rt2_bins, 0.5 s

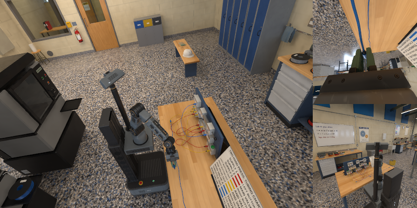R 338 -388 191, 2 -47 -88, 100 4 1, 12. Base. Camera 323 -980 1327, -3 76 -65, 98 -9 -15

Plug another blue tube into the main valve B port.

0 83 75 148 121 128 118 255 128 128 128
